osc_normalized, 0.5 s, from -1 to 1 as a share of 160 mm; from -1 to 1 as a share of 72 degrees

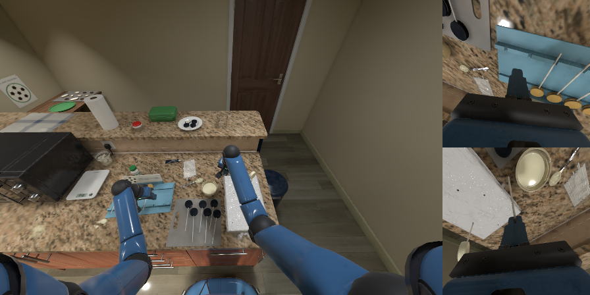R 626 -39 1086, 24 8 -97, 40 90 17, 3. L 530 371 999, 30 -24 -92, -2 97 -25, 0. Base. Camera 113 -1 1776, 72 -2 -69, -2 -100 0

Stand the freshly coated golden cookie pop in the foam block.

[0.260, -0.429, -0.027, -0.299, -0.380, -0.223, 0.87, 0.005, 0.380, -0.130, 0.166, 0.072, 0.025, 0.73, 0.000, 0.000, 0.000]
